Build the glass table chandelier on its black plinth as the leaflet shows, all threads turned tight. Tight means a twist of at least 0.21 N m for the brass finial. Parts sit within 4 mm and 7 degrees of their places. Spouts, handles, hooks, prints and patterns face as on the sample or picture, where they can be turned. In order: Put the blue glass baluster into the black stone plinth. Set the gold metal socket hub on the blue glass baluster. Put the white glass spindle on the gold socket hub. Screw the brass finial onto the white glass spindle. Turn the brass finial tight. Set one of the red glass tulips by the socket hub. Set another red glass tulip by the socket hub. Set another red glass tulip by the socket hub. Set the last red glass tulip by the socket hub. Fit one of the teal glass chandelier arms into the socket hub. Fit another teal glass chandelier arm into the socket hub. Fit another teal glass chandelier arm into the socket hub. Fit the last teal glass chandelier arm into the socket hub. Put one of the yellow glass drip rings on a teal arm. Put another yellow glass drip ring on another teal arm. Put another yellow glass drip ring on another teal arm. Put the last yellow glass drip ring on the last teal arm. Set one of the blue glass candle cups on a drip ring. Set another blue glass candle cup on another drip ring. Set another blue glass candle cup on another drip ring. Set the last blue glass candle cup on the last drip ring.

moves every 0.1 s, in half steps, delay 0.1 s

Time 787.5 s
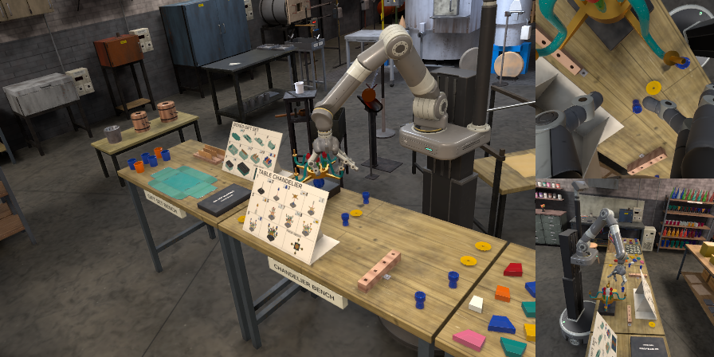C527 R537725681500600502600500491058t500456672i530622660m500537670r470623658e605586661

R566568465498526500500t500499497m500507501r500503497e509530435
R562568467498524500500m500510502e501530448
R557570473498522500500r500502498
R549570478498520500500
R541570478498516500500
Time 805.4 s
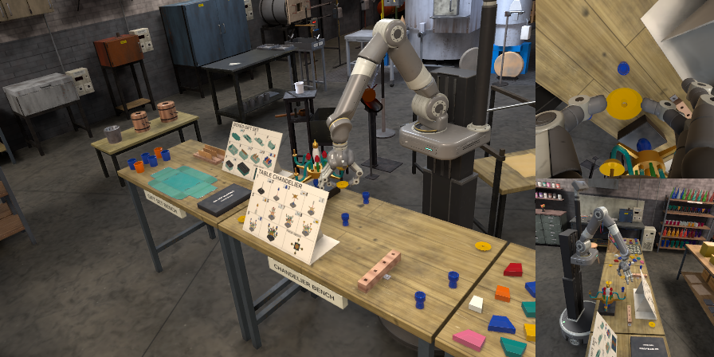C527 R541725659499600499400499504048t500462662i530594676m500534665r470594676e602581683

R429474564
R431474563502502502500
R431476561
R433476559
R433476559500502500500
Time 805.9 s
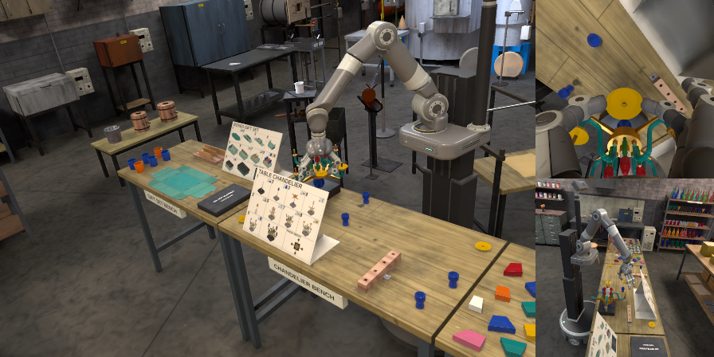C527 R523718675498600500400498505048t500462662i530594676m500534665r470594676e597583689

R435478559
R435480559
R437482557e471522529
R439482555500502502500
R443486553
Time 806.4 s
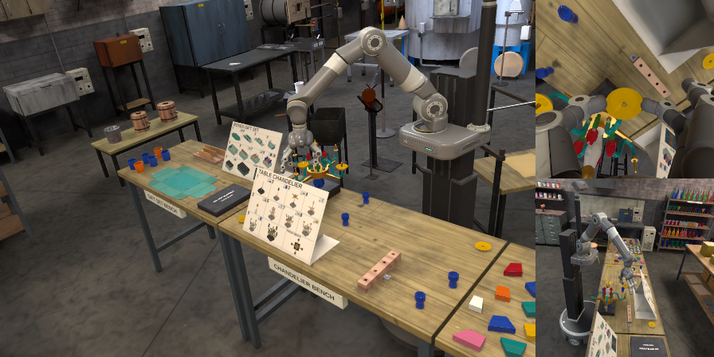C527 R505713692499600500400499506048t500462662i530594676m500534665r470594676e589588696

R448492547
R467504530
R487514513
R498510502
R500502498
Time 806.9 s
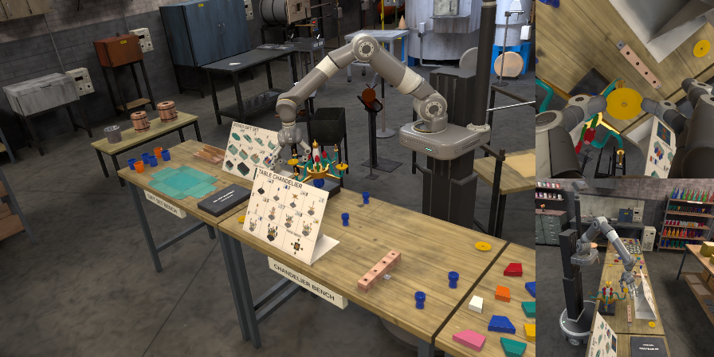C527 R495713700498600500400498507048t500462662i530594676m500534665r470594676e582594700

hold
hold
hold
R502500498
R504502498
R506504498498500502500
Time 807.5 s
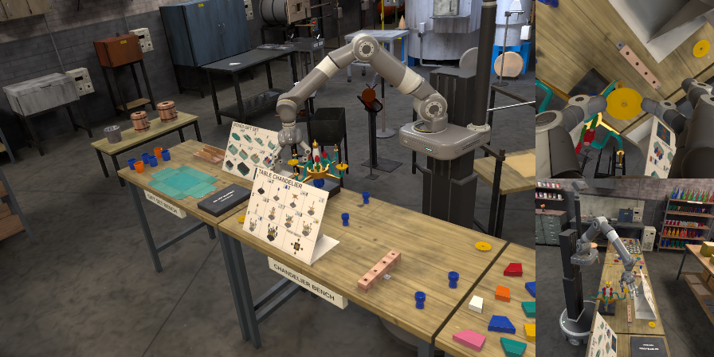C527 R496713700498600500400498507048t500462662i530594676m500534665r470594676e583594700

R506504496
R506504496
R506506496
R504508498
R502510500
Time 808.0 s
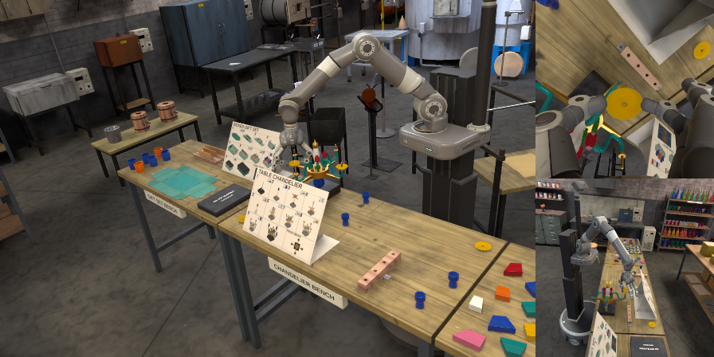C527 R497715699497600499400497507048t500462662i530594676m500534665r470594676e583594700

R502510500
R500510500
R500510500
R500510500
R500510500
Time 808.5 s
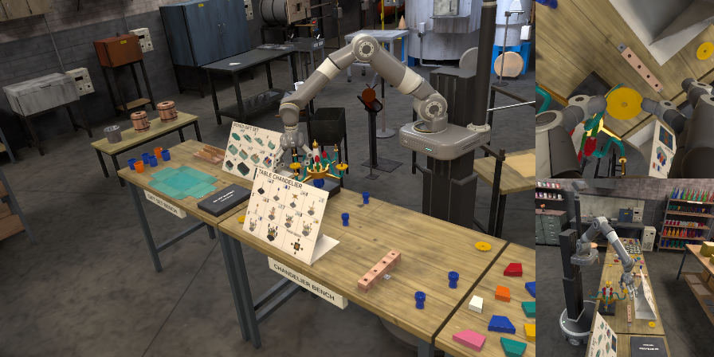C527 R497718699497600499400497507048t500462662i530594676m500534665r470594676e582595700

R500512500
R500512500
R500510500
R500510500
R502510500
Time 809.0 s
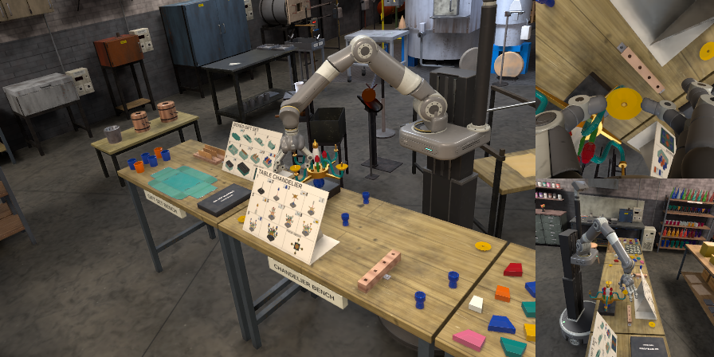C527 R497721699497600499400497507048t500462662i530594676m500534665r470594676e581596700

R502510500
R500508500
R500510500
R500510500
R500508500
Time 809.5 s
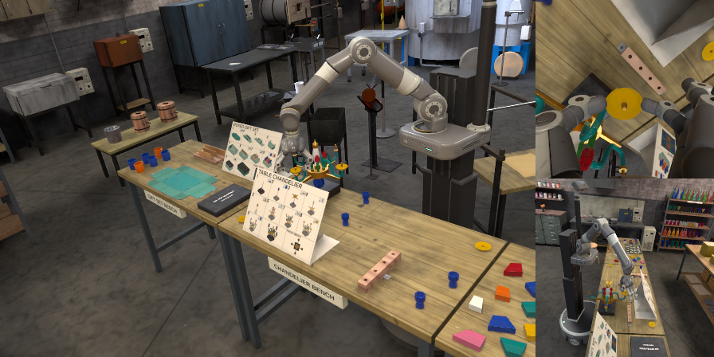C527 R497724699497600499400497507048t500462662i530594676m500534665r470594676e579597700

R500506500
R500506500
R500506500
hold
hold
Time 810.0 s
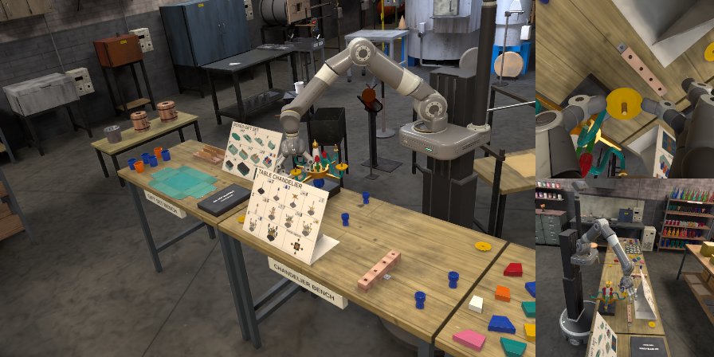C527 R497726699497600499400497507048t500462662i530594676m500534665r470594676e579598700

hold
Rt500505499m500493498
R500498500t500500499m500499500
R500496500t500499501m500501503
R500496500t500497505m500502505
R500496500t500497507m500503507
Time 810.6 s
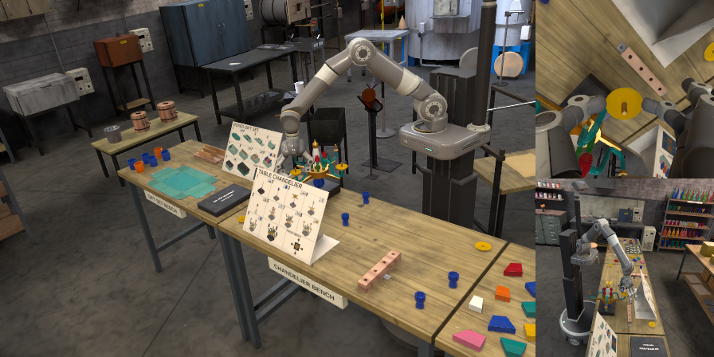C527 R497726699497600499400497507051t500461662i530594676m500535666r470594676e579598700

Rt500495509i500509496m500505509r500509496
R500498500i500519490m500505505r500519490
R502496500t500498503m500504502r500518490
R502486500i500519488m500502499r500516490
R502476498i500513491m500502499r500513491
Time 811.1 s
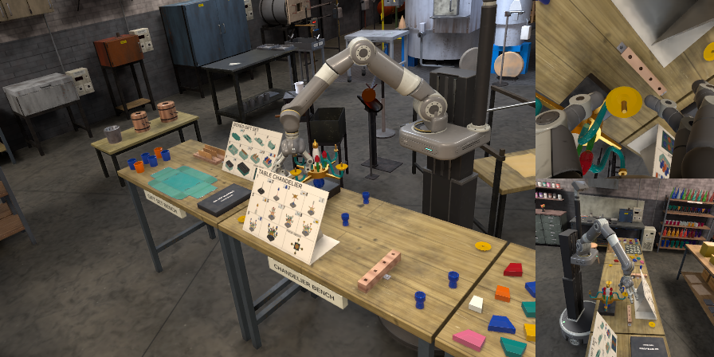C527 R497725699497600499400497507064t500455673i530609668m500542675r470609668e579597700

R508468492t500499499i500510492r500511492
R517464481t500501496i500505495m500499496r500507494
R540470458500498500500t500503499i500502498m500495500r500502498
R559482437500496500500t500501497i500503497m500499497r500502498
R570492424500496498500t500503499i500503497m500494499r500501499
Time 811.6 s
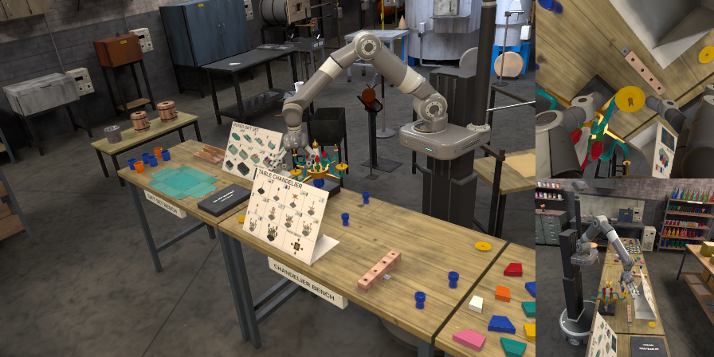C527 R504716692496600499400496506061t500456671i530620661m500541673r470622660e588589696

R574496422500496498500t500500498i500504496m500501498r500503497
R574498422i500503497r500504496
R576500422500496498500i500503497
R576500422
R574502420500496498500t500499500i500503497
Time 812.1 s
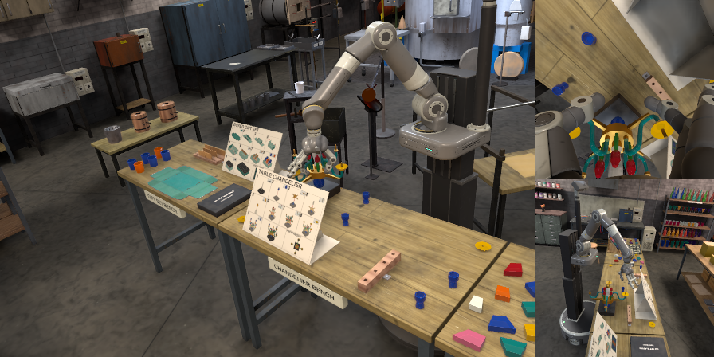C527 R523716673497600499400497502060t500457669i530619662m500541671r470622660e598582690

R574502422500496498500i500506494
R574504424500496498500i500507494
R576504424500496498500
R580504426500496498500i500503497
R583502428500496500500i500503497
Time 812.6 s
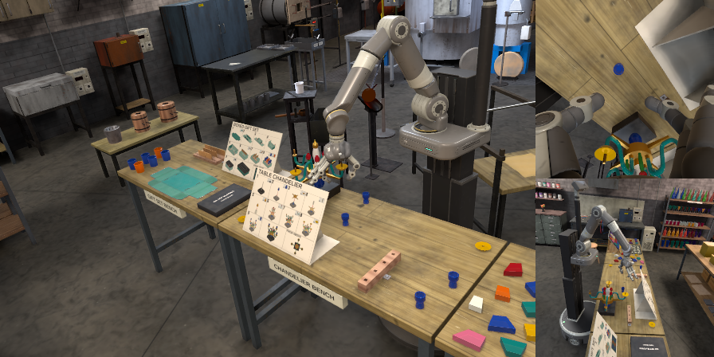C527 R544717651498600499400498499061t500457669i530622660m500541671r470622660e608578682

R583502430500496500500
R585504434500496498500
R585504436500494498500i500505496
R587502438
R591504439500496498500
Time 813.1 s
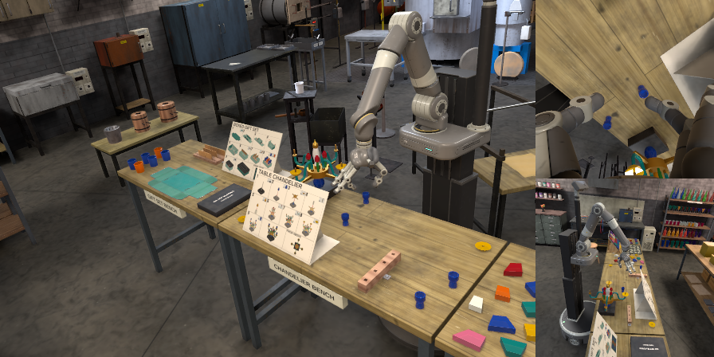C527 R567717631498600500400498495061t500457669i530622660m500541671r470622660e618575676

R591504441500496498500i500501499
R591504445498496498500e519496489
R594502447498496498500
R596502451500496498500
R598504451500496498500
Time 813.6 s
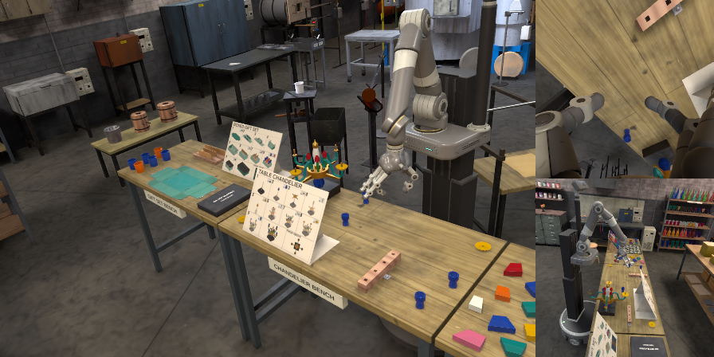C527 R593718615498600499400498491061t500457669i530625657m500541671r470622660e625574672

R598504453500494498500
R598504457
R598504461500496498500
R596508461500496498500
R594512461498496498500
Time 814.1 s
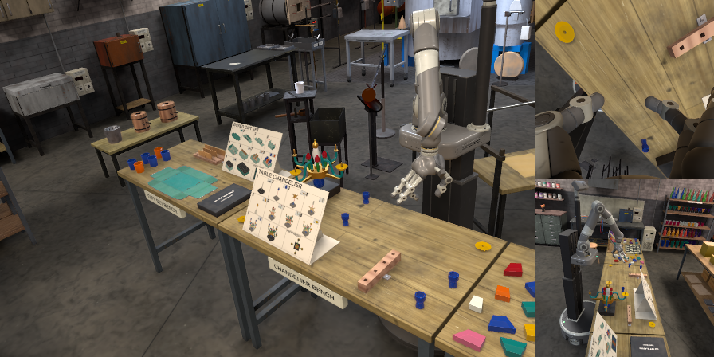C527 R623720602499600500401499487061t500457669i530625657m500541671r470622660e634575663

R592520463498496498500
R588526466500496500500
R582532466500496500500
R579540468
R571548473498498498500
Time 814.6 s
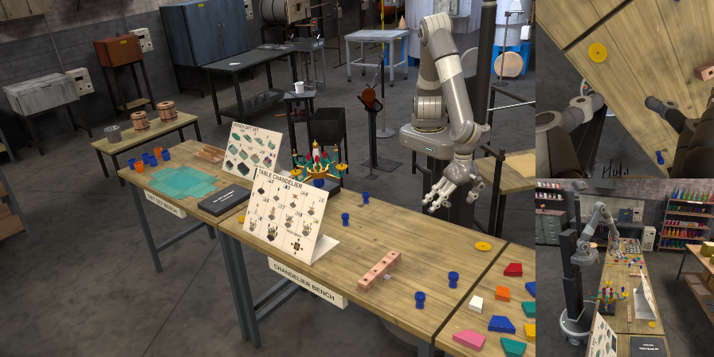C527 R646726593499600500401499483061t500457669i530625657m500541671r470622660e638579653

R561556477500496498500
R551564479
R541570482498498498500
R531572488
R522572493
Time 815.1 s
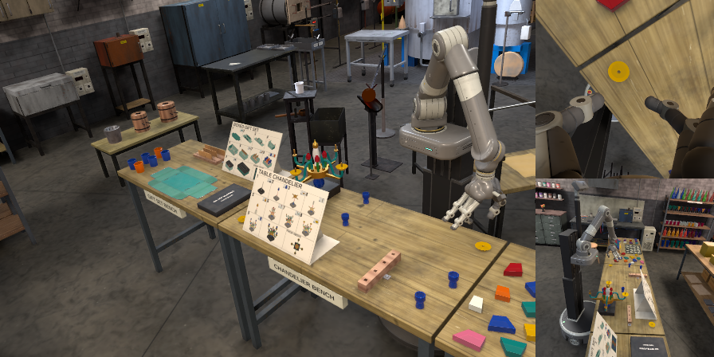C527 R663745586500600501402500481061t500457669i530625657m500541671r470622660e646592632

R512572495
R508566496
R502550500
R500532502
R500514500
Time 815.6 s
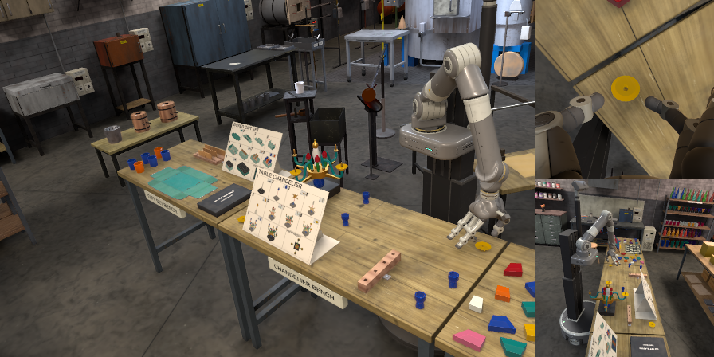C527 R666762585500600500402500481061t500457669i530625657m500541671r470622660e651603622

hold
hold
hold
R498508500
R498520498
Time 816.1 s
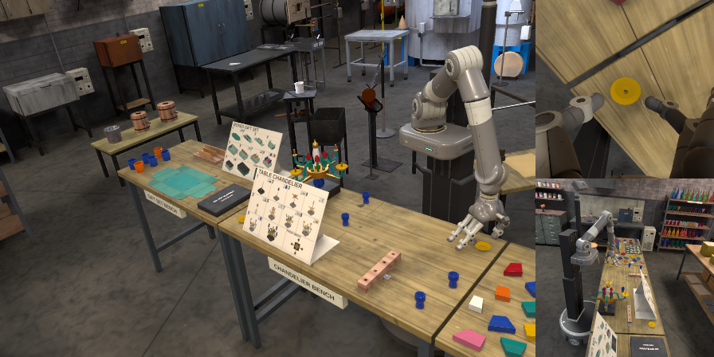C527 R666763585500600500402500481061t500457669i530625657m500541671r470622660e651603622

R500528498
R500530500
R500524502
R500516500t500502497m500496494r500503497e498514490
R500512500t500504494m500498497
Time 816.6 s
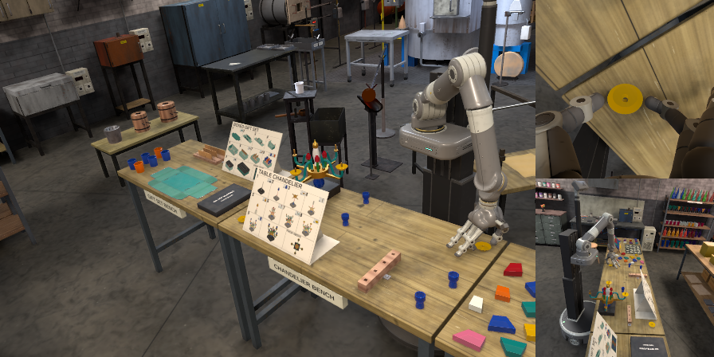C527 R666770584500600500402500481061t500457669i530625657m500541671r470622660e653608618

R500510500t500503499i500498502m500496500r500502498
R498508500t500507498i500494505m500491499r500499500
R498508500t500510498i500493506m500484496r500496503
Rt500511497i500493506m500484495r500494505
Ri500492506r500495504
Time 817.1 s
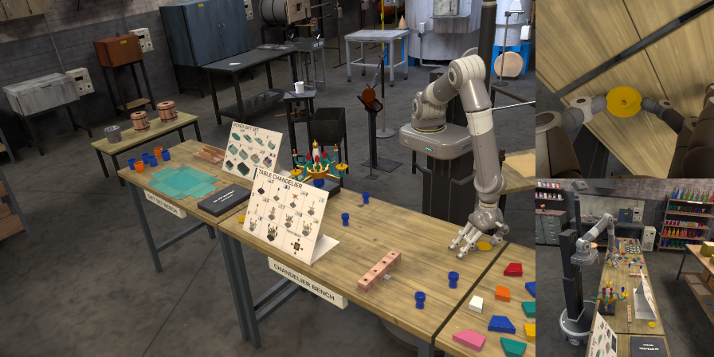C527 R666772584501600500402501481048t500462664i530619662m500533667r470614666e652610617

Rt500509497i500492506m500488496r500496503
Ri500492506
R498504500t500510496i500492505m500488495r500496502
R498494502
R498480502i500496502r500497502
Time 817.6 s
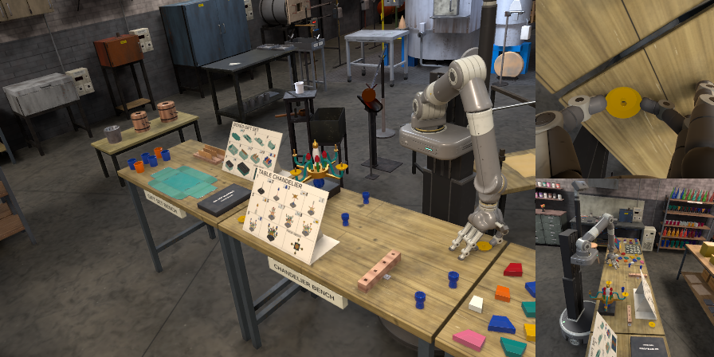C527 R666772584500600500402500481048t500462663i530610669m500533666r470610669e652610616

R500462502i500494503m500487495r500493504
R496444502i500494503m500486494r500493504
R490424506i500493504r500495503
R483410511i500493503r500496502
R471404517
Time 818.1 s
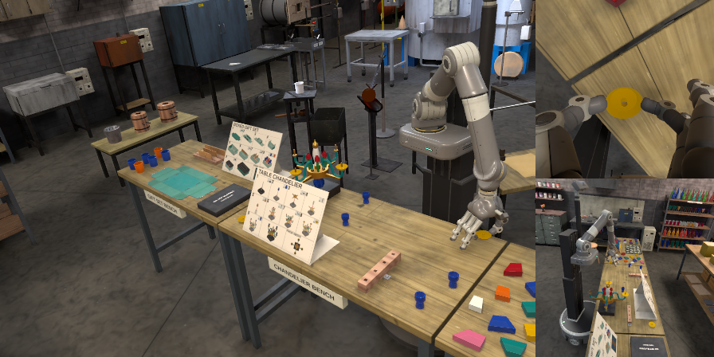C527 R664754586500600499402500481048t500463662i530599675m500534665r470602673e648596628

R459406524502502500500
R447412531i500498501m500487495r500497501
R440420535502502500500
R432430539502502500500r500497501
R426438544502504500500r500497501
